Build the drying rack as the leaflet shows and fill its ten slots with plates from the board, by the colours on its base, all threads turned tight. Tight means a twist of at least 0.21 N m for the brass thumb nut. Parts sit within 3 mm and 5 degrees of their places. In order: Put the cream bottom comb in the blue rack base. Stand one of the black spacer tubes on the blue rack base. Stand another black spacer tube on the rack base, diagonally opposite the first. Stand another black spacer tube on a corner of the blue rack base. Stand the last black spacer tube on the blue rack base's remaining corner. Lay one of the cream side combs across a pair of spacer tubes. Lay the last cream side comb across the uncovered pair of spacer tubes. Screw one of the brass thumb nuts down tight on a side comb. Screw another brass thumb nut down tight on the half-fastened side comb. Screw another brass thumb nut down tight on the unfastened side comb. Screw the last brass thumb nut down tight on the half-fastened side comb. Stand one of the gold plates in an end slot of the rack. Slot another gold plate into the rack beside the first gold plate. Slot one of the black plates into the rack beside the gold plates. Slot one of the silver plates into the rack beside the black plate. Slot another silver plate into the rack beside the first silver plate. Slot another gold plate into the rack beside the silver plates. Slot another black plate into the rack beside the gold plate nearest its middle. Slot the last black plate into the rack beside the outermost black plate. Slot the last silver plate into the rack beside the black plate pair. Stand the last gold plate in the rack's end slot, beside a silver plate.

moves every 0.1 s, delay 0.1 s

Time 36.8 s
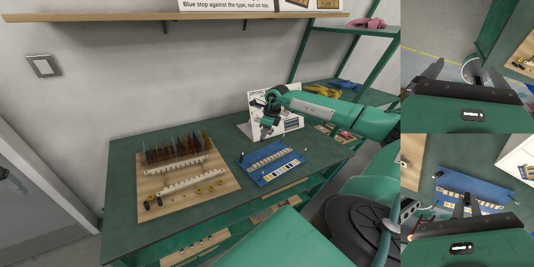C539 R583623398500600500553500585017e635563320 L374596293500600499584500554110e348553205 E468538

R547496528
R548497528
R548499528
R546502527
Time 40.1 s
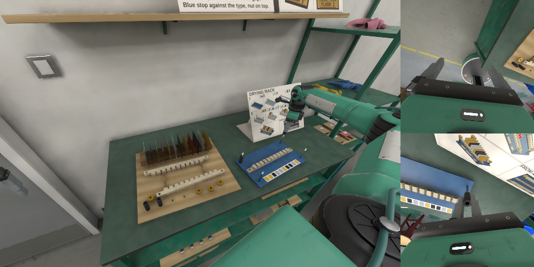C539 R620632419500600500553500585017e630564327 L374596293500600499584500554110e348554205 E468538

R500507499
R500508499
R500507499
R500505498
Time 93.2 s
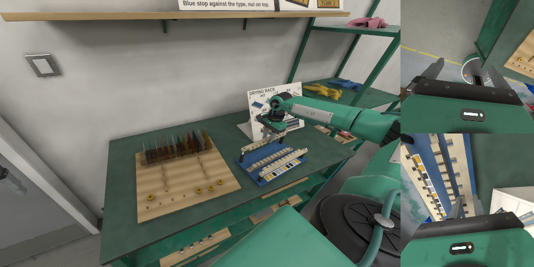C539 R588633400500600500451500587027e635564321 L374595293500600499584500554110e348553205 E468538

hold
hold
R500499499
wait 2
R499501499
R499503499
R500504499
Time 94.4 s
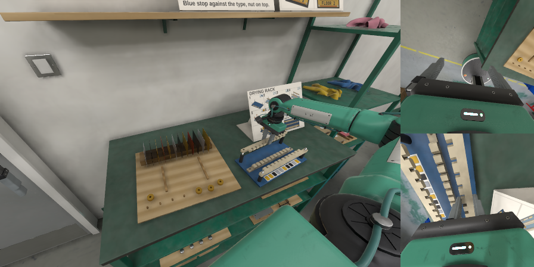C539 R588636400500600500451500587027e635564321 L374595293500600499584500554110e348553205 E468538

R499506499
R499507499
R500507499
R500505499
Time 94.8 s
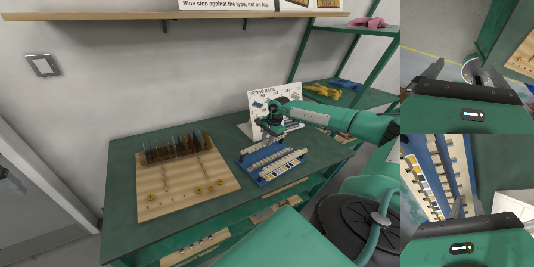C539 R588639400500600500451500587027e634564322 L374595293500600499584500554110e348553205 E468538

R500503499
R500501498500500501500
hold
hold
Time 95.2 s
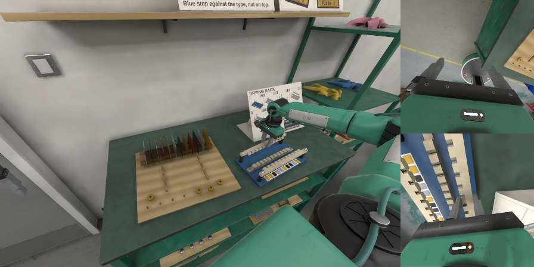C539 R588641400501600500451500587027e634564322 L374595293500600499584500554110e348553205 E468538

hold
R500501499
R499503499
R499505499
R499505500
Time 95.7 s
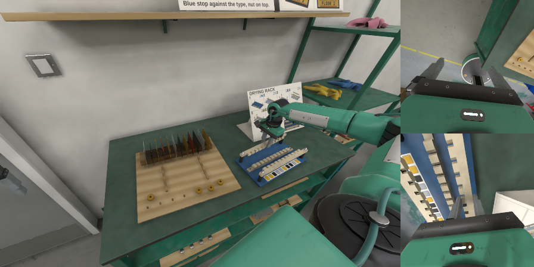C539 R588642400501600500451500587027e634564322 L374595293500600499584500554110e348553206 E468538

R500506500
hold
hold
hold
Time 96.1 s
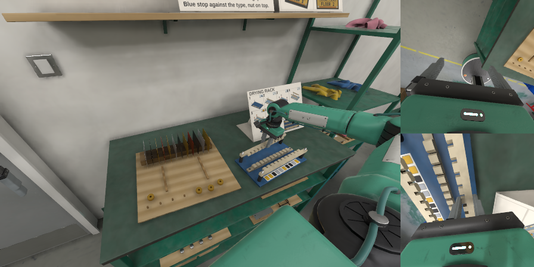C539 R588642401501600500451500587027e634564323 L374596294500600499584500554110e348553206 E468538

R500503499
R500500499
R501500499
hold
R501500498
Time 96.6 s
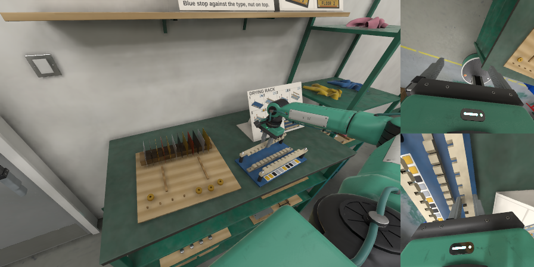C539 R588641400500600500452500587027e634564322 L374595293500600499584500554110e348553206 E468538

hold
R501500498
R501500498
hold
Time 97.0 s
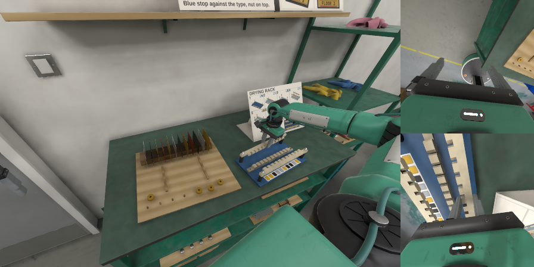C539 R588641400500600500451500587027e634564322 L374595293500600499584500554110e348553205 E468538

R500501499
hold
R500501500
R499502500
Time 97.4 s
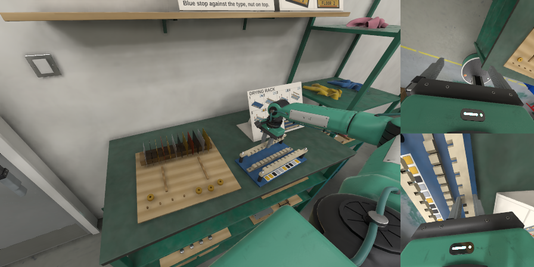C539 R588642400499600500451500587027e634564322 L374595293500600499584500554110e348553205 E468538

R499502500
hold
hold
hold
R500500499501500499513
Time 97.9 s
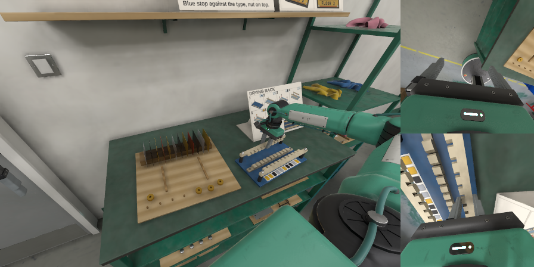C539 R588643400499600499452500587027e634564322 L374595293500600499584500554110e348553205 E468538

hold
hold
hold
hold
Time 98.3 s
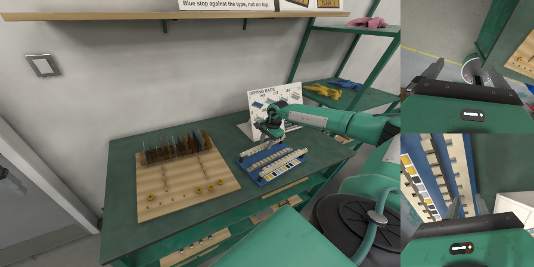C539 R588643400500600500451500587040e634564322 L374595293500600499584500554110e348553205 E468538

R500498499
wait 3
R499488499
R497476497500499500500
R487469488500495500500
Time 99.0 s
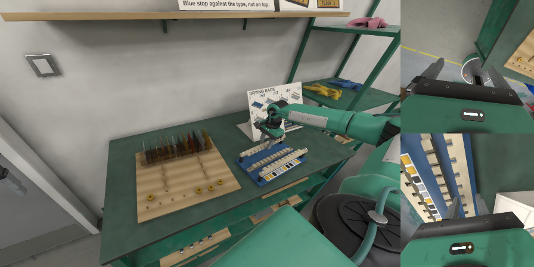C539 R587640400500600500451500587040e634564321 L374595293500600499584500554110e348553205 E468538

R476471479500492500503
R466479472500489500500
R461487469500488500500
R459495467500487500500
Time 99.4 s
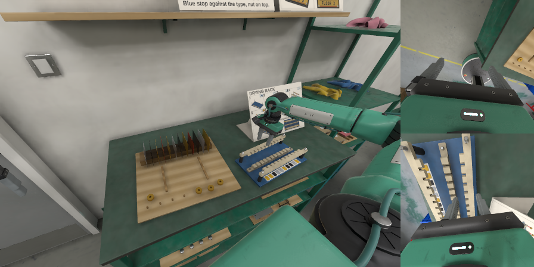C539 R577631392500600500441500581043e635563320 L374595293500600499584500554110e348553206 E468538

R458498467500487500500
R458501467500487500500
R458502467500487500500
R459503467499487500500e488500516 Le501500501
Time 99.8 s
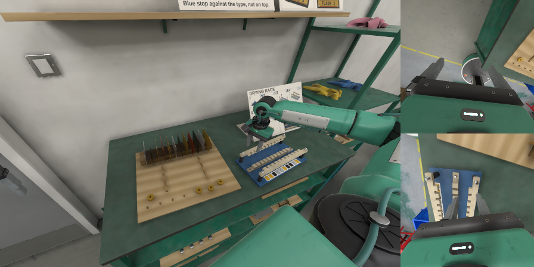C539 R559630379500600501427500568043e633564323 L374595293500600499584500554110e348553206 E468538

R459503467499487500500e486501519
R459504468500487500500e483502522
R459507467500487500500e480503524
R460508468500487500500
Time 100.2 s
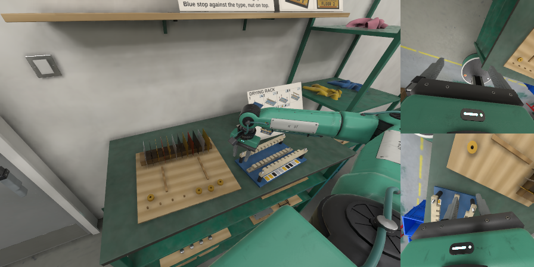C539 R544632367501600500417500555043e629565329 L374596293500600499584500554110e348554206 E468538

R461512468500487500500
R466521472499489501500
R472528477499491501500
R484528486
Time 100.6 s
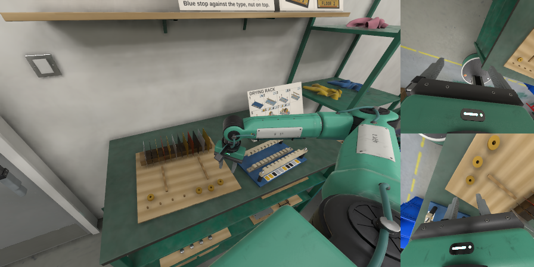C539 R527639353500600500408500538043e617568340 L374595293500600499584500554110e348554206 E468538

R494522494500498500500
R500513499
hold
hold
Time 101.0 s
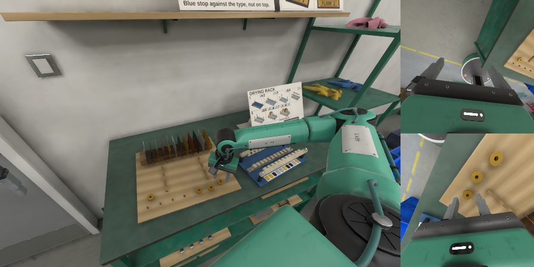C539 R524648351501600500406501535043e614570342 L374595293500600499584500554110e348554205 E468538

hold
R500499499
hold
R501500499
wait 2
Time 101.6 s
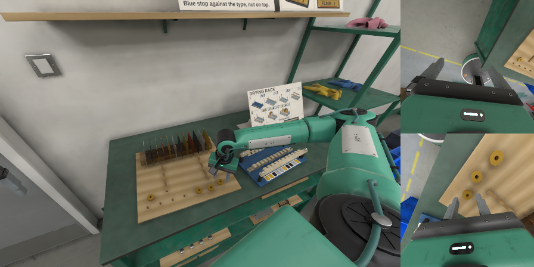C539 R525648351501600500406501535043e614570342 L374595293500600499584500554110e348554205 E468538

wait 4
R500508500
R500517500
R500519500
R500514500
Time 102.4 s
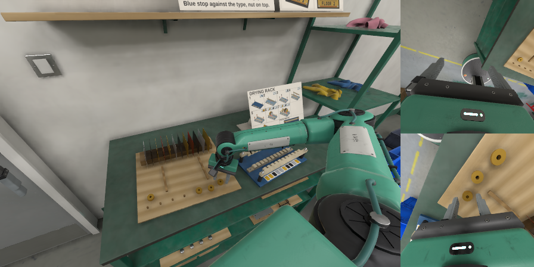C539 R525652351501600500406501535043e613572343 L374595293500600499584500554110e348554205 E468538

R500507499
hold
hold
R500499499500500500473
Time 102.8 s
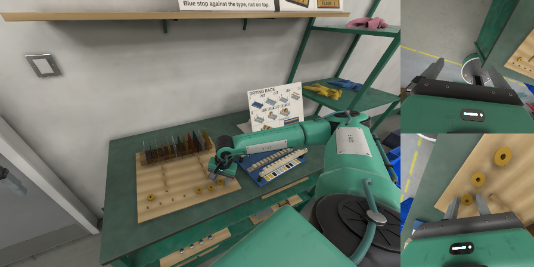C539 R524655351501600500406501535043e613572343 L374595293500600499584500554110e348554205 E468538

hold
hold
hold
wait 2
R503488501500498500500
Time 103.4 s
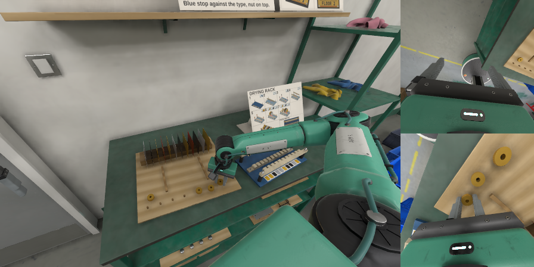C539 R524655351501600500406501535027e613572343 L374595293500600499584500554110e348554205 E468538

R507477505500495500500
R513472512501489501500
R519473518501484500500
R522477521500481500500
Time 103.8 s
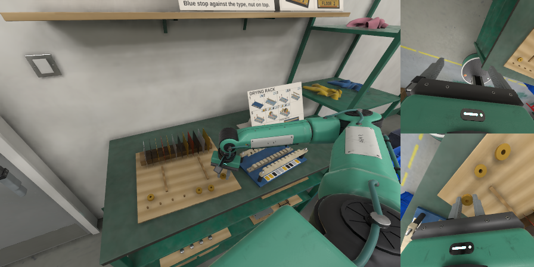C539 R529646356500600501402500521027e619569339 L374595293500600499584500554110e348554205 E468538

R522480523500481500500
R522482523500481500500
R522482522500480499500
R522483522500480499500
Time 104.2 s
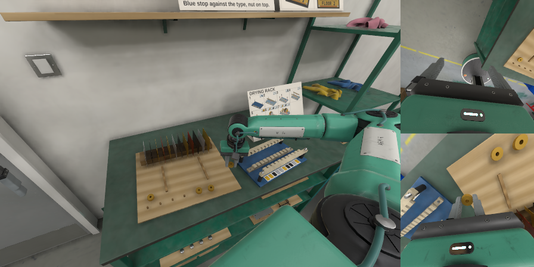C539 R538638366500600500400500493027e624566333 L374595293500600499584500554110e348554205 E468538

R522484522501481500500
R523485522501481500500
R523487521500480500500
R522489521500480499500
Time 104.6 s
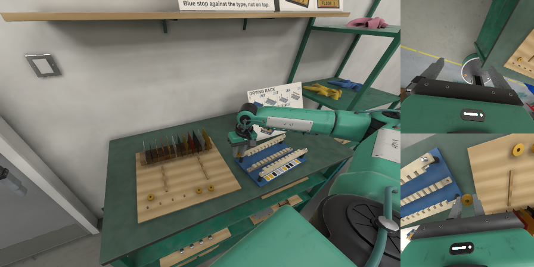C539 R547632376500600500406500466027e628565329 L374595293500600499584500554110e348554206 E468538

R520492521501482499500
R515500516501486500500
R510508510500491500500
R505509504500496500500
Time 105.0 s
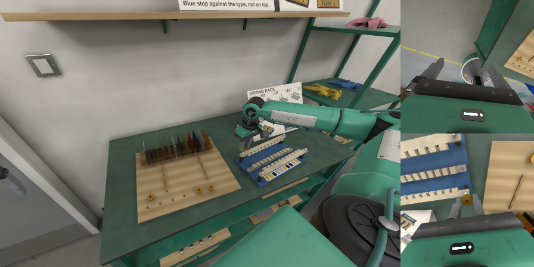C539 R554632383500600500415500447027e629565328 L374595293500600499584500554110e348554205 E468538

R501506500
R500502499
hold
R500499499
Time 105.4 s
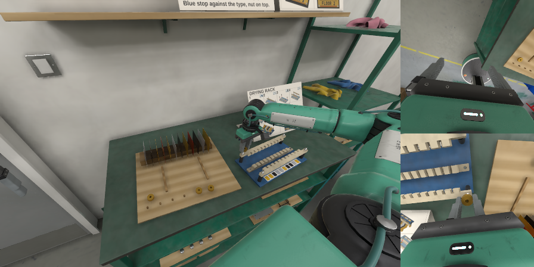C539 R555634383500600500415500447027e629565328 L374595293500600499584500554110e348554205 E468538

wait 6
R499500499
R498502499499500500500
R499503499
R500502499
R500502499
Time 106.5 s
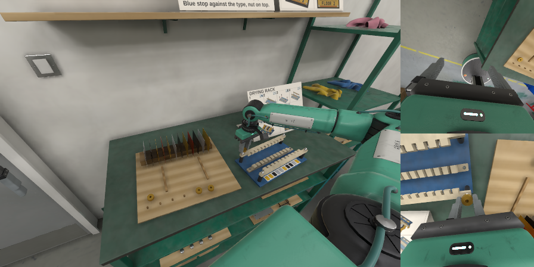C539 R554635383500600499416500447027e629565329 L374595293500600499584500554110e348554205 E468538

R500503499
R500505499
R500507499e498498505
R500506499
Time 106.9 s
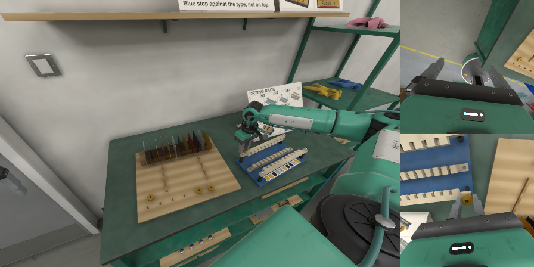C539 R554638383500600499415500447027e628565329 L374595293500600499584500554110e348554205 E468538

R500503499
hold
hold
R500500499500523500500
